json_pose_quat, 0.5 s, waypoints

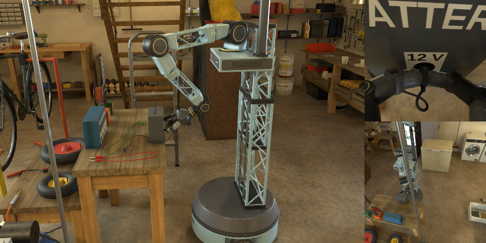R 471 97 50, 82 -7 -56, -7 -100 3, 6, tips 0 -17 159, 30 98 174, 0 12 160, -30 94 176. Base. Camera 488 2017 833, -6 -93 -36, -100 7 -2
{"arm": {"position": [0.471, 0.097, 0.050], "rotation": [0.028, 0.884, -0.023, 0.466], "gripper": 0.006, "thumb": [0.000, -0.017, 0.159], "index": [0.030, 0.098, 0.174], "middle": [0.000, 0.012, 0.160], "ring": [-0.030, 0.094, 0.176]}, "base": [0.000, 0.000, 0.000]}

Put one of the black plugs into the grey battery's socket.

{"arm": {"position": [0.472, 0.099, 0.050], "gripper": 0.000, "thumb": [0.000, 0.000, 0.148], "index": [0.030, 0.095, 0.176], "middle": [0.000, -0.013, 0.144], "ring": [-0.030, 0.094, 0.177]}}
